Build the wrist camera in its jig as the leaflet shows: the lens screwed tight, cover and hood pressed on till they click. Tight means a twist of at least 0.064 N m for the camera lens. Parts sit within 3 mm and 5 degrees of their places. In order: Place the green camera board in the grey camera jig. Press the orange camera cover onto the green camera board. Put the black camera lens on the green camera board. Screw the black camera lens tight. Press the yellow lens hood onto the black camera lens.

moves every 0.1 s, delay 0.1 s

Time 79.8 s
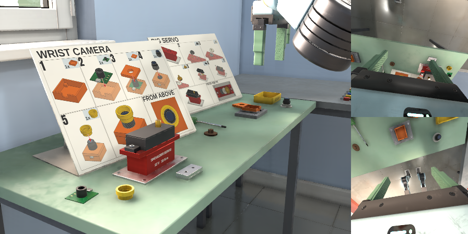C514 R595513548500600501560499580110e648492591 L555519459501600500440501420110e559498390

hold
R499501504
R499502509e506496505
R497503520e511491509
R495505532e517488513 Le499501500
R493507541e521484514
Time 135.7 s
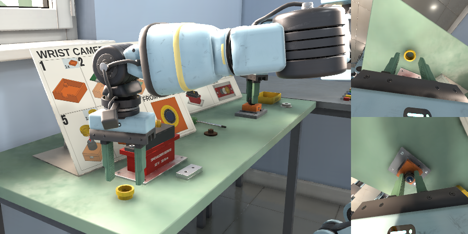C514 R569565563500600500481500598025e635505601 L476568410500600500405500531051e547503383

R500500500499556500500
R500500500500555500500
R500500500500555499500e500500500
R500500499499556499500
R500500500499556500500
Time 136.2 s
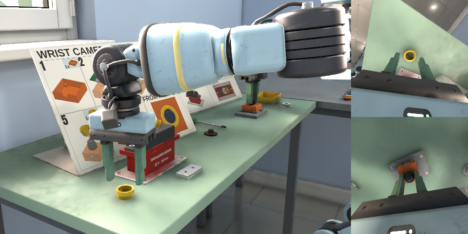C514 R569565563500600500582500558025e635506601 L476568410500600500405500531051e547503383

R501500500500556500500e500499500
R500500500500556500500
R500500500500555500500
R500500500499552500510e501500501
R500500500499533500500
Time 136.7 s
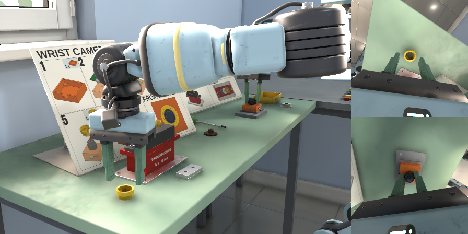C514 R569566563500600500595500468025e636506601 L476568410500600500405500531051e547502382

R500500500500508500500
R500500500500479500500
R500500500501456500500
R500500500501446500500e499498499
R500500499500444500500
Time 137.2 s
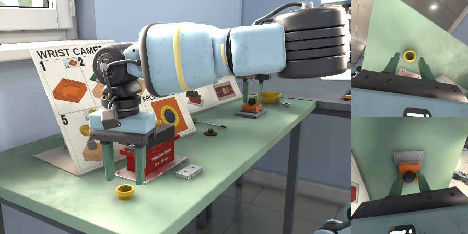C514 R569566563500600500598500482035e635506601 L476568410500600500405500531051e547503382

R500500500500444500500
R500500500500444500500e500498500
R500499500500444501500
R500500500500445501500
R500501500501445500500e500499500
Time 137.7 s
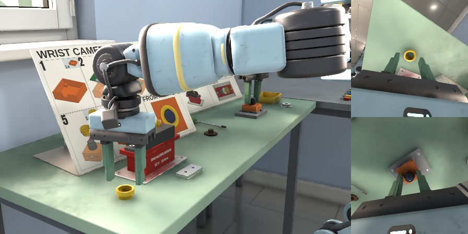C514 R569565563500600500572501569035e636505601 L476568410500600500405500531051e547502382

R500500500501444500500
R500499500501444500500
R500500501500444500500e500498500
R500500500500445500500
R500500500500445501500
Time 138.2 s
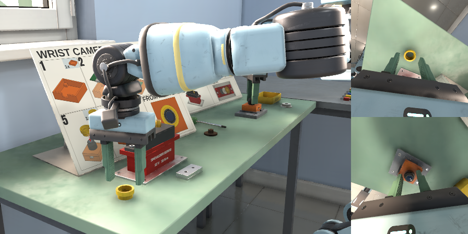C514 R569565563500600500476500597035e635505601 L476568410500600500405500531051e547503382

R500500500500444501500e500499500
R500500500501444500500
R500500500501444500500
R500501500500445500500e500499500
R500500500500445501500
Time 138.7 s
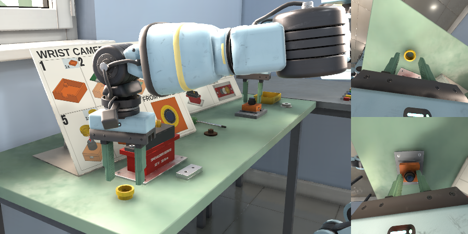C514 R569565563500600500404500528035e635505601 L476568410500600500405500531051e547502382

R500500500501444501500
R500500500501444500500e500499500
R500500500500444500500
R500500500500445500500
R500500500500445501500e500498500
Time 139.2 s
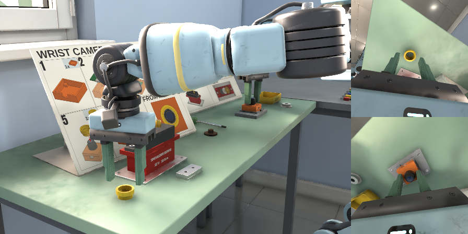C514 R569565563500600500428500431035e635505601 L476568410500600500405500531051e547503383

R500500500500444501500
R500499500501448500497
R500500500500467500500
R500500500500488500497
hold
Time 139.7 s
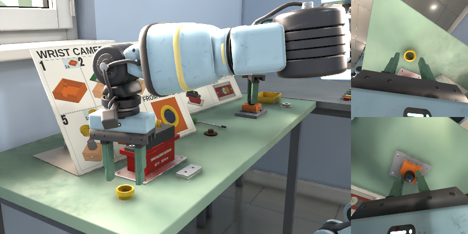C514 R569565563500600500511500401030e636505601 L476568410500600500405500531051e547503382

R500500500500500500497
hold
R500500500500500500497
hold
R500500500500504500497
R500500500500524500500e500497500
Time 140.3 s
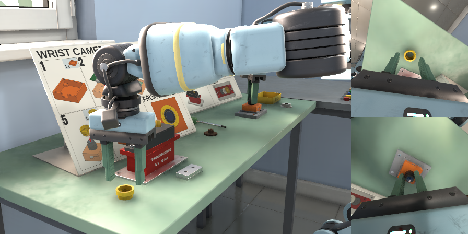C514 R569565563500600500512500401026e635505601 L476568410500600500405500531051e547503382

R500500500500544500500
R500500500500554500500
R500500500499556500500e501499501
R500501500499556500500
R500501500500555499500
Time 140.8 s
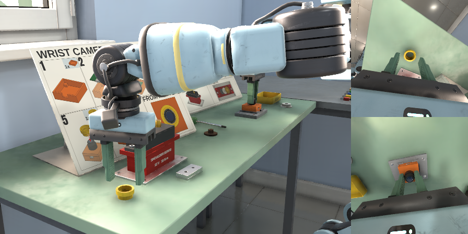C514 R569565563499600500440499420026e636505601 L476568410500600500405500531051e547503382

R500501500500555499500e499500499
R500501500500556499500
R500501501500556500500
R500501501499556500500e501499501
R500501501499556500500
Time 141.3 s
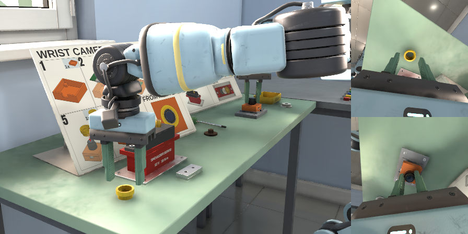C514 R569565563499600500402499522026e636505601 L476568410500600500405500531051e547503382

R500501500500555499500
R500501500500555499500e499500499
R500501500499556500500
R501501500499556500500
R501501500499556499500e500500500
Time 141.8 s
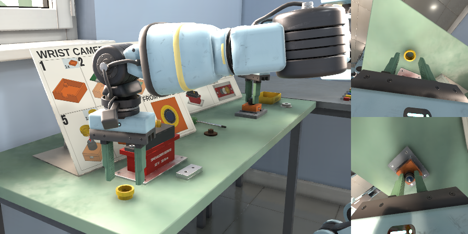C514 R569565563499600500461500592026e635505601 L476568410500600500405500531051e547502382

R500501500500555499500
R500501500500555499500
R500501500499556500500e501501501
R500501499499556500500
R500501499499555500500
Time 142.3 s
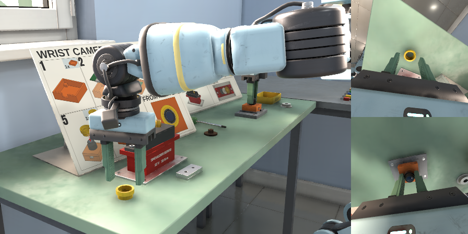C514 R569565564500600500560500580026e635505601 L476568410500600500405500531051e547503383

R500501499499555500500e500500500
R500501500499556500500
R500501500500556500500
R500501500500556500500e500501500
R500501500499552500510
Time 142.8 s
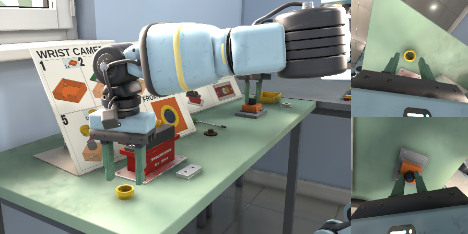C514 R569566563500600500599500488026e635506601 L476568410500600500405500531051e547503382

R500501500499533500500
R500501500500508500500
R499499500500479501500
R500499499500456501500e501496501
R500500500501446500500
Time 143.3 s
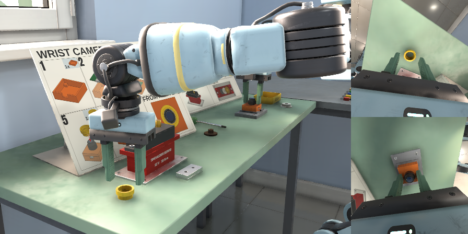C514 R569566563500600500589500454036e636507601 L476568410500600500405500531051e547503382

R500500500501444500500
R500500500500444500500e500499500
R500500500500444500500
R500500500500444500500
R500500500500448500497e500499500
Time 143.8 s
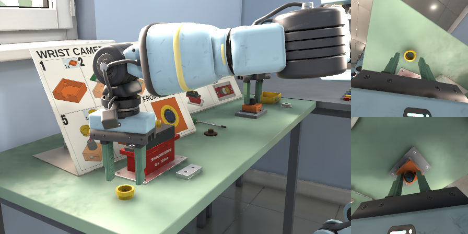C514 R569566563500600500585500553036e635506601 L476568410500600500405500531051e547503383

R500500501500468501500
R500500500500488501497
R500500500500498500500
R500500500500500500497
hold
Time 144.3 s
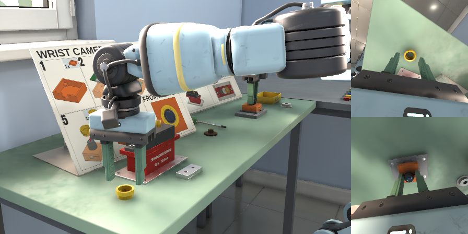C514 R569566563500600500549501587030e636505601 L476568410500600500405500531051e547503382

R500500500500501500497
hold
R500500500500500500497
hold
hold
R500500500500514500500
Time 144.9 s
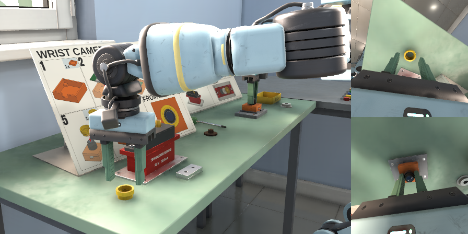C514 R569566563499600500549501587026e636505601 L476568410500600500405500531051e547503382

R500500500500528499500
R500500500500533499500
R500500500500534500500e500498500
R500500500500534500500
R500500500500533500500
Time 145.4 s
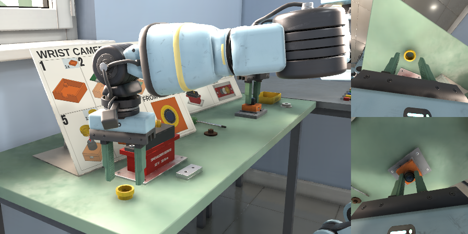C514 R569566563499600500586501551026e636506601 L476568410500600500405500531051e547503382

R500500500500529500500
R500500500500523500500
R500500500500513500500
hold
hold
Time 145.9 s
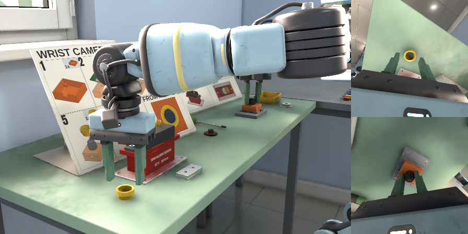C514 R569566563499600500599501514026e636506601 L476568410500600500405500531051e547503382

R500500500499501500511
hold
R500500500500500500500
hold
hold
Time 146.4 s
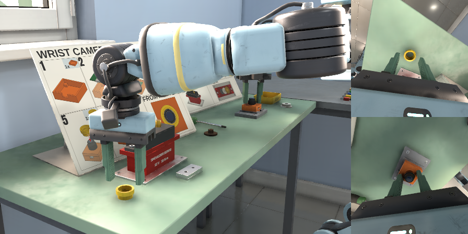C514 R569566563499600500599501513037e636506601 L476568410500600500405500531051e547503383

hold
L500503501
L500506501
L499511501
L499514501500499500497
L500512501
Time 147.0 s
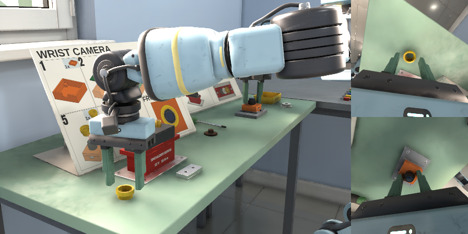C514 R569566563499600500599501513037e636506601 L476572410500600500405500531051e547503383

L500508501
L500504500
hold
hold
L500500500500500500478
hold
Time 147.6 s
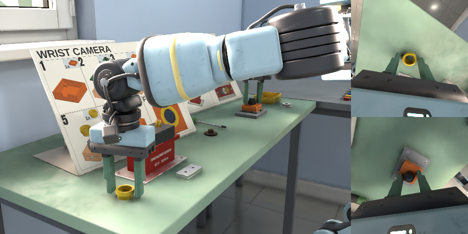C514 R569566563499600500599501513037e636506601 L476575411500600500405500530047e546503383

hold
hold
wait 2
R500494500e500493500 L500492500
R501486502 L500483500
R507480510 L503469498
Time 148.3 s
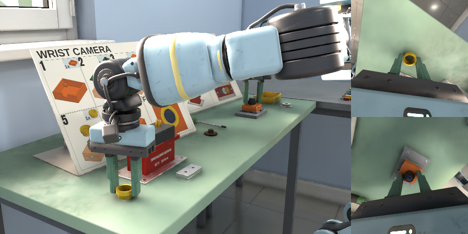C514 R569565563500600500599500513037e636505601 L476574411500600500405500531034e546503383

R515480519 L507459496e511498493
R522487531 L516456491e517499489
R528495539 L525460487e523500486
R530499543 L535470495
R531502543 L541482509
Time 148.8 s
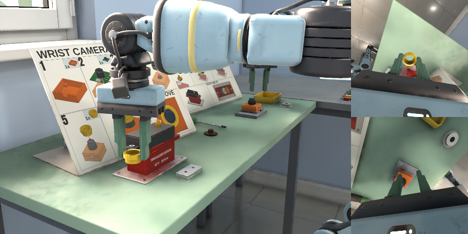C514 R578557576499600500599501513037e647501609 L482553407500600500405500531034e554502378

R530502543e541499517 L537491526
R530501542 L530497541
R528501541 L526501548
R526501537 L524502550e490502504
R519501527 L523502551501500500500e485502507
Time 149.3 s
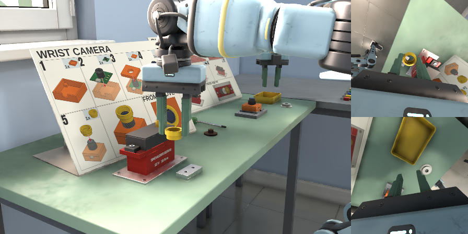C514 R596558601499600500599501513037e673502618 L502548424500600499405500531034e560501375

R512500517 L522502551e480501510
R505500508 L522502550e475503513
L523502550
L523502550500500500500
L523502550
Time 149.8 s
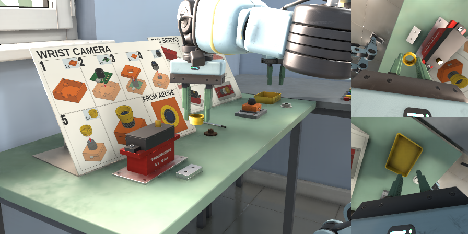C514 R601558607499600500599501514037e677502619 L514549449500600500405500530034e550501381

L523501550
L523501549
L523501549501500500500
L523501550
L523501550
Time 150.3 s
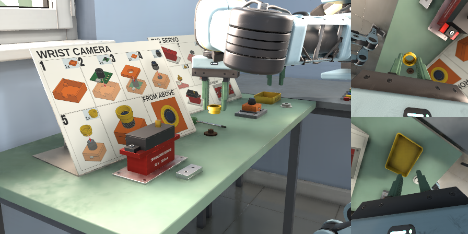C514 R601558607500600500599500513037e676502619 L527550475500600500405500531034e530502399

L523502550
L523502550e474501560
L523501550
L523500549
L523501549
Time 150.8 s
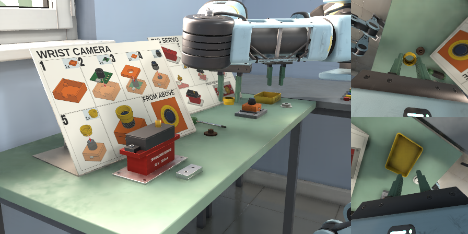C514 R601558607500600500599500513037e676502619 L542551505500600499405501530034e513505437

L523501549
L524501549
L524501549e505498559
L523501549e509497556
L523501550e513499554
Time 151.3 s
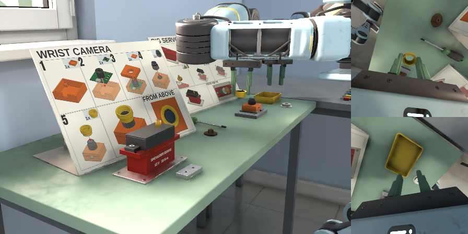C514 R601558607500600500599500513037e676502619 L555551532500600499405501530034e514505470

L523501549e517500552
L524503549e519500548
L522505547
L517509538
L512513526
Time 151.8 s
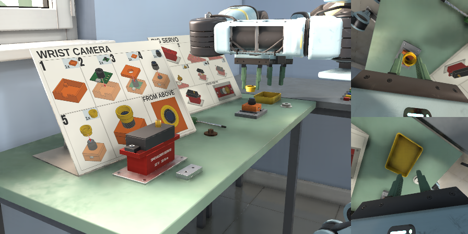C514 R601558607500600500599500513037e676502619 L566553555500600499405501530034e523505492

L506513513
L502510504
L499507500
L499504500
hold
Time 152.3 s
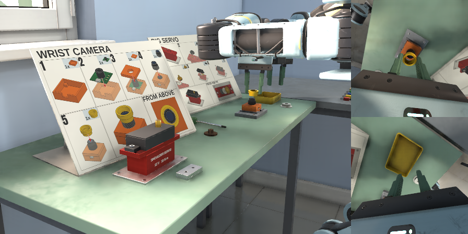C514 R600558607500600500599500513037e676502619 L570558562501600500405501531034e527508499

hold
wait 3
L499501500
L499503500
L499504500501500501500
L499504500
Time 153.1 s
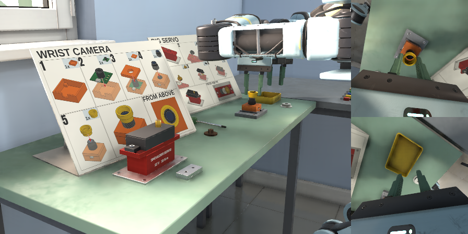C514 R601558607500600500599500513037e677502619 L570560563500600500405500531034e527509498

L499503500
L500503500
L500503500
L500503500
L500503500
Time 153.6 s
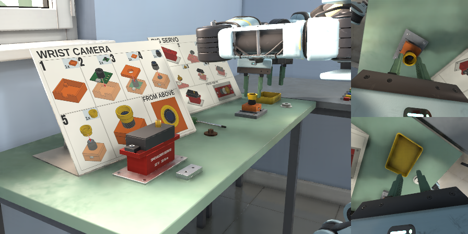C514 R601558607500600500599500513037e677502619 L569561562500600501405499531034e527510498

L500503500
L500503500
hold
L500500500
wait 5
L500504500
L500507500
L500510500
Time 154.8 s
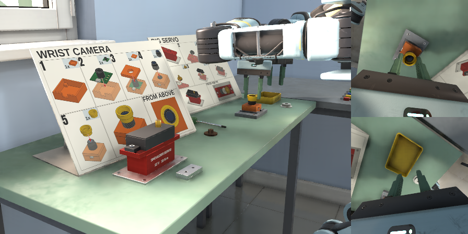C514 R601558607500600500599500513037e676502619 L569563562500600501405499531034e527511498

L500513500
hold
hold
L500504499
L500499499
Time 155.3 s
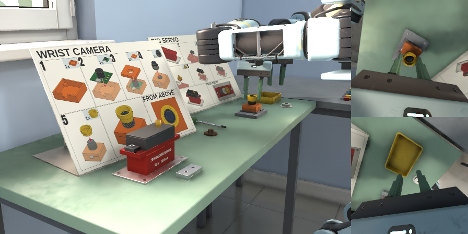C514 R601558607500600500599500513037e676502619 L569563563500600501405499530034e527511498

L500498499
hold
hold
hold
L500500500499501499511
hold
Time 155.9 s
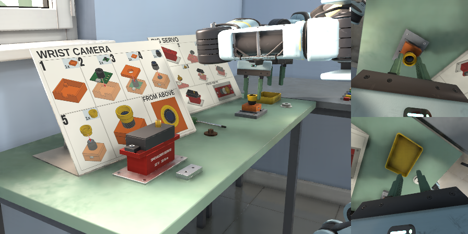C514 R601558607500600500599500513037e677502619 L569563562500600501405499530034e527511498

L501500500500500500500
hold
L500500500
hold
hold
L500494500
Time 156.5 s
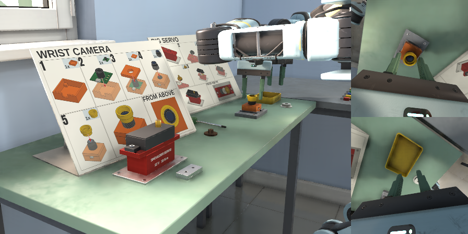C514 R601558607500600500599500513037e677502619 L569563562500600501405500531045e527511498

L500487500
L502477499
L504468498
L509462495
L514461491e502477503
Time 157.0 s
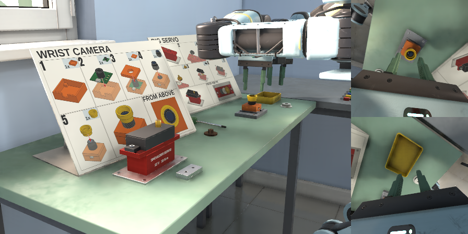C514 R600558607500600500599500513037e677502619 L570553562500600501405500531045e527507498

L518465488e502472501
L519471488e503471501
L515480491e503479501
L510490494e502490501
L505496497e501494500
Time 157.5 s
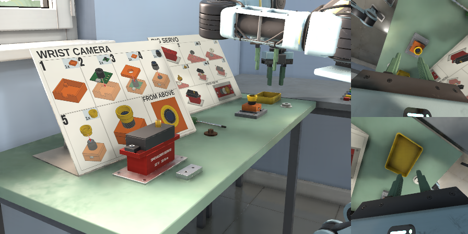C514 R601558607500600500599500513037e676502619 L579536557500600501405500531045e528494499

L502499499e500500500
hold
hold
hold
hold
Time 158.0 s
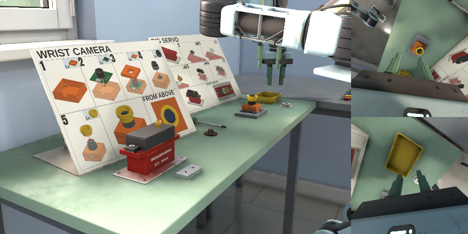C514 R601558607500600500599500513037e677502619 L580535556500600500405500531045e529493499

hold
hold
hold
hold
hold
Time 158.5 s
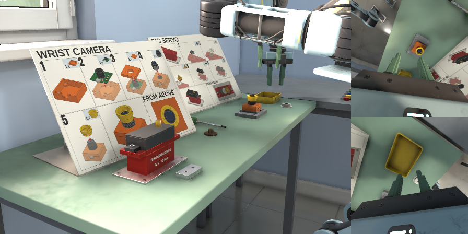C514 R601558607500600500599500513037e677502619 L580535556500600500405500531045e529493499

hold
hold
hold
hold
hold
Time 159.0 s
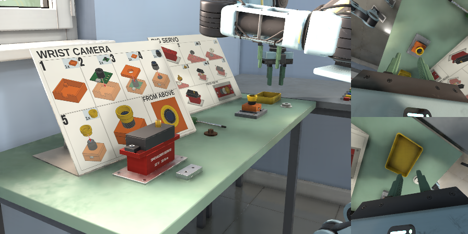C514 R601558607500600500599500513037e677502619 L580535556500600500405500531045e529493499

done
